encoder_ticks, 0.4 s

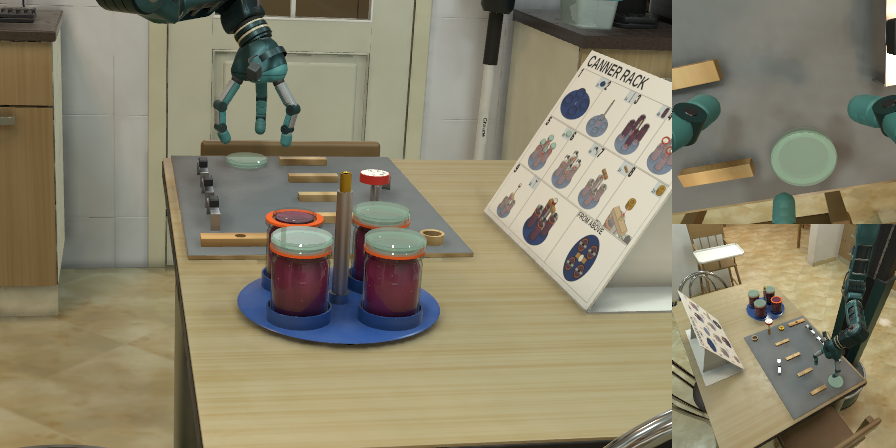R joints -41 11 80 -40 -93 -88, 395 180 78, 0 -1 -100, -61 79 -1, 97, tips 0 -57 153, 49 29 152, -49 28 153. Torso joints 783. Base. Camera -175 -1592 509, 36 88 -30, 93 -36 5
1580,2173,2956,1590,986,1047,97,0,-57,153,49,29,152,-49,28,153,783,0,0,2048

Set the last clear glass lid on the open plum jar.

1514,2254,2814,1599,1015,1117,98,0,-57,152,50,29,152,-49,29,153,783,0,0,2048
